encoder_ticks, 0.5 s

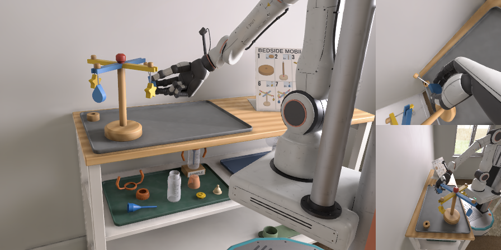R joints 15 -5 135 72 44 0, 632 75 158, 45 88 -18, 54 -42 -73, 30, tips 21 39 176, 33 89 177, 9 92 178, -15 61 79, -31 59 73. Torso joints 325. Camera -208 819 431, 62 -69 -36, -73 -68 4
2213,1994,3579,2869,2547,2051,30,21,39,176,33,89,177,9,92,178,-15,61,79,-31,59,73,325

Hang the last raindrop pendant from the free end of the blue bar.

2274,2132,3531,2932,2803,1627,15,23,51,173,32,84,176,8,85,175,-14,61,79,-30,59,73,325
